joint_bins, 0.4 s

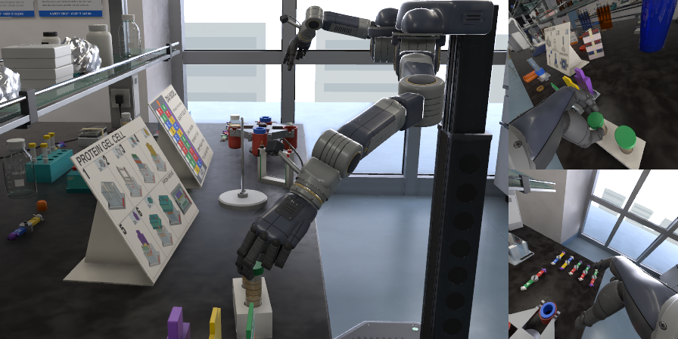R joints 99 96 -77 102 56 -84 92, 397 -583 317, 32 -7 -95, 9 -99 10, 96, tips 15 -12 123, 24 106 124, 6 106 125, -10 40 66, -21 39 60. L joints 76 79 -91 21 107 -37 1, 462 797 122, 35 -11 -93, -49 -87 -8, 32, tips 15 -22 124, 24 -69 125, 6 -69 125, -10 -40 66, -21 -39 60. Torso joints 644. Base. Camera 417 1668 545, 5 -96 -28, -100 -5 0

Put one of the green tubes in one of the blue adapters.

128 128 128 128 128 128 128 255 128 128 128 128 128 128 128 128 128 128 128 128 128 128 128 128 128 128 128 128 128 128 37 129 116 125 127 134 127 128 133 126 128 128 127 128 128 128 128 128 128 128
